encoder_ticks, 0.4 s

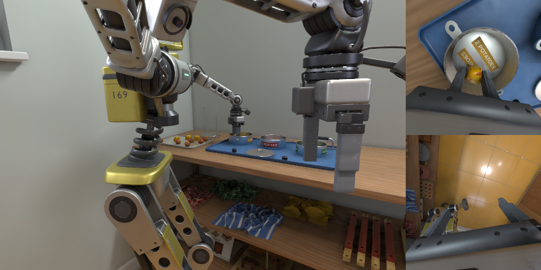R joints -16 117 8 107 112 -74 19, 376 -413 212, 0 0 -100, 0 -100 0, 110. L joints 22 99 -56 90 -79 57 14, 286 577 40, 0 0 -100, 40 -92 0, 35. Torso joints 414. Base. Camera 239 -756 332, -10 97 -20, 99 10 -4
1866,3374,2136,3262,3326,1205,2266,110,2299,3178,1415,3070,1145,2699,2207,35,414,0,0,2048

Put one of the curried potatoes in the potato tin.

1866,3373,2136,3263,3326,1205,2266,110,2288,3158,1407,3058,1133,2679,2210,33,414,0,0,2048
